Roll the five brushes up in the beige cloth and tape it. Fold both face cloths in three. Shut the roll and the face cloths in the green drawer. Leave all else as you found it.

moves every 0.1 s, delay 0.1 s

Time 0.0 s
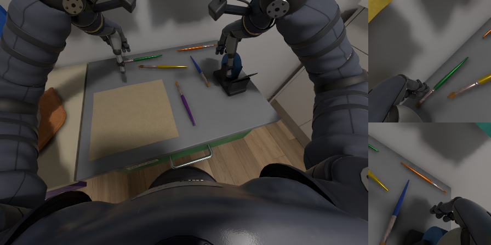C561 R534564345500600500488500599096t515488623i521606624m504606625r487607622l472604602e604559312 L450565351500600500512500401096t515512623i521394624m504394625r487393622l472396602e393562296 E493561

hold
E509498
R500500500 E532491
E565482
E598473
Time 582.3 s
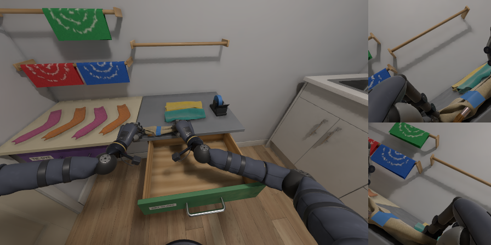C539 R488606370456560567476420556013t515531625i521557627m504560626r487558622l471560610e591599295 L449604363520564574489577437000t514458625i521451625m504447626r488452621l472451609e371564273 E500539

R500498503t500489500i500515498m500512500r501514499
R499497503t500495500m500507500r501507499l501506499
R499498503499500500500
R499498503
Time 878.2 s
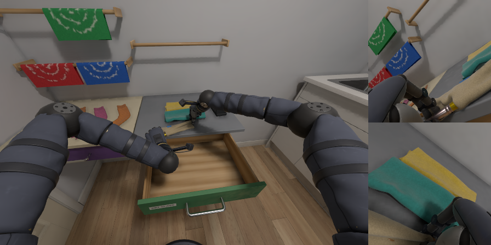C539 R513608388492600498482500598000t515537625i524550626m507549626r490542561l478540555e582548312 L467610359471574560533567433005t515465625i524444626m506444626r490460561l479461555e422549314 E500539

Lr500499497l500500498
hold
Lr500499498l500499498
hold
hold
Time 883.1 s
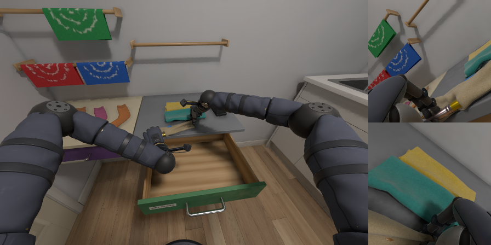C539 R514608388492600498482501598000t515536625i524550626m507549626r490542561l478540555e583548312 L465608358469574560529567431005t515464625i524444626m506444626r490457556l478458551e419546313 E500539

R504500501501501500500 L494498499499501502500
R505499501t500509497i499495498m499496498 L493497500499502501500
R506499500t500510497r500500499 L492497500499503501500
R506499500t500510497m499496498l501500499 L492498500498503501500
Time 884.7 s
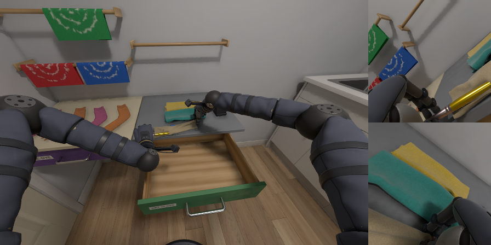C539 R519608388492600499483500599000t515539625i524550625m506547625r490542558l478541552e587548311 L456606358472576559518564425005t515464625i524444626m506444626r490457556l478458551e408540308 E500539

hold
hold
L499500500499500500500
R501499500 L497499500
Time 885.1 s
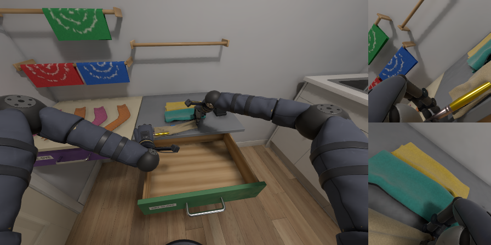C539 R519609388492600499483500599000t515539625i524550625m506547625r490542558l478541552e587548311 L456606358472576558518564425005t515464625i524444626m506444626r490457556l478458551e408540307 E500539

R502499500500501500500 L495499500499501499500
R503500499 L494499500498501499500
R503500499 L492498500497501499500e484502491
R503500500 L492498500497501499500e481505490
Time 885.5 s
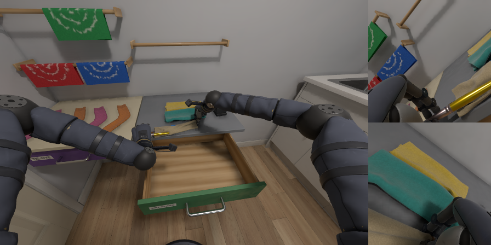C539 R520608388492600499484500599000t515539625i524550625m506547625r490542558l478541552e587548310 L454605358473578556518561423005t514464625i524444626m506444626r490457556l478458551e403540305 E500539

R503499500 L491499500497501499500e482505490
R503499500500501500500 L491499501498502499500e484503490
R504500500 L491499501498502499500e485504490
R504500500 L491498501497501500500t503483495e485504490
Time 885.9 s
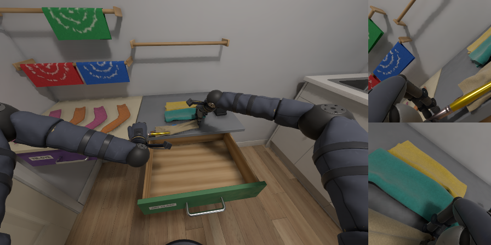C539 R521608388492600499485500599000t515539625i524550625m506547625r490542558l478541552e588548310 L450605358476581554517558420005t514464625i524444626m506444626r490457556l478458551e396541301 E500539

R503500500 L491498501497501499500e485505489
R503500500 L491498501496501498500e485504488
L490498502495501498500e484503487
L489498502495501497500e484502486
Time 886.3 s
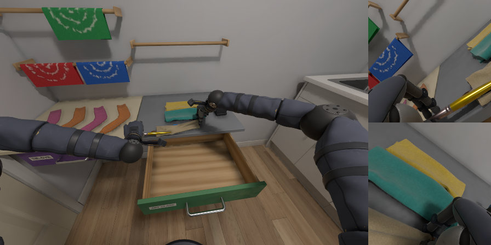C539 R523608388492600499485500599000t515539625i524550625m506547625r490542558l478541552e589548310 L446604359478584549517553417005t515464626i524444626m506444626r490457556l478458551e389543296 E500539

R501500500 L489498502494500497500e486500487
L489498503494500497500e489497488
L490498503495501497500
L491498502495501498500
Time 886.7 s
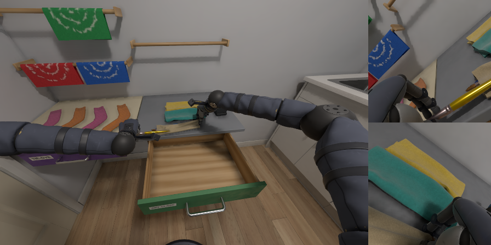C539 R523608388492600499485500599000t515539625i524550625m506547625r490542558l478541552e589548310 L442603360482589542518545412005t515464626i524444626m506444626r490457556l478458551e384542290 E500539

L494498501496501498500
L496498501
L498499501499500499500
L499500500
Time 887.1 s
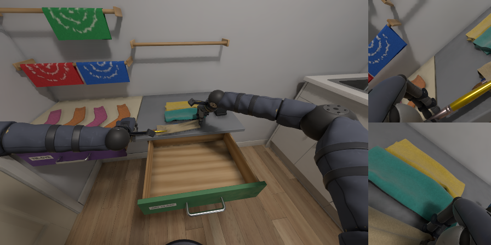C539 R523608388492600499485500599000t515539625i524550625m506547625r490542558l478541552e589548310 L440603360485591538518541410005t515464626i524444626m506444626r490457556l478458551e382542288 E500539

Rt500508498
Rt500507498i499496499
Rt500506499r500500501l501500501
Rt500506498m500499499r500499502l501499502
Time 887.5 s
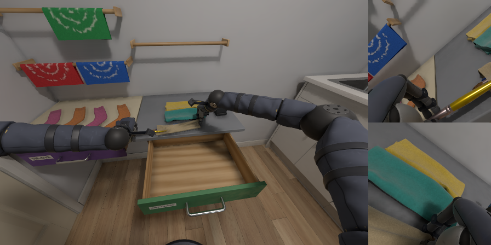C539 R523608388492600499485500599000t515539625i525551626m506547625r490542558l478541553e589548310 L440603360485591538518541410005t515464626i524444626m506444626r490457556l478458551e382542288 E500539

Rm500498499
hold
Ri498495498r500500501
L499500500
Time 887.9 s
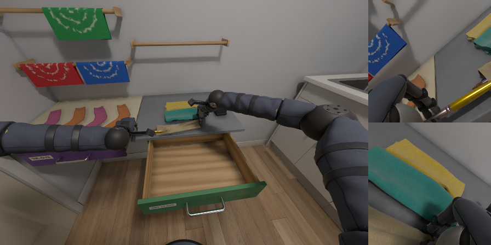C539 R523608388492600499485500599000t515538625i525550626m506547625r490541560l479540554e589548310 L440603360485591538518541410005t515464626i524444626m506444626r490457556l478458551e382542288 E500539

L496499500499499500500
L492499499497499499500
L489498499496499498500
L487498499495498498500
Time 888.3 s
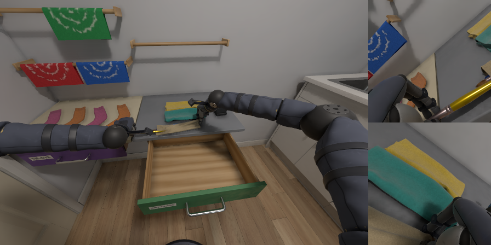C539 R523608388492600499485500599000t515538625i525550625m506547625r490541560l479540554e589548310 L437603360485593535520537409005t515464626i524444626m506444626r490457556l478458551e380542285 E500539

L486498499494498498500
R501500500 L486498499494499497500
L485499499495498497500e493496489
L486499500495498498500
